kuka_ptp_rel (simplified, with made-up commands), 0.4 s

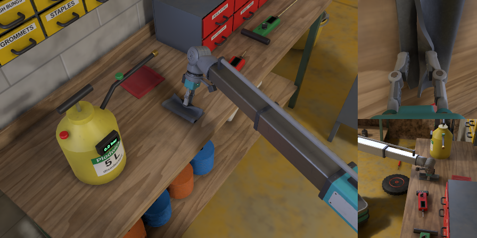R joints -25 256 235 22 -98 -18, 872 471 910, -28 27 -92, -65 65 39, 20. Torso joints 590. Camera -71 577 1907, 65 -4 -76, -12 -99 -5

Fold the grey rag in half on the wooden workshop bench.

PTP_REL {A1 2.07, A2 6.3, A3 6.4, A4 6.11, A5 -2.94, A6 -0.97}
GRIP(20.5)
SET_torso({t1 -0.9})
